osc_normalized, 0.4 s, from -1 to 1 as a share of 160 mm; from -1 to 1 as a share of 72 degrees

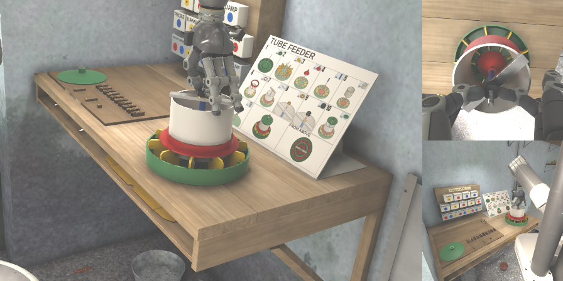R 701 -2 1030, 0 0 -100, 57 -82 0, 22, tips 0 -26 158, 30 102 174, 0 20 160, -30 98 175. Camera 703 -1223 1433, 2 92 -40, 100 2 10

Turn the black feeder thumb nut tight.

[-0.012, -0.001, -0.001, 0.001, -0.002, -0.714, 0.91, 0.000, 0.000, 0.000, 0.000, 0.000, 0.000, 0.000, 0.000, 0.000, 0.000, -0.010, -0.001]
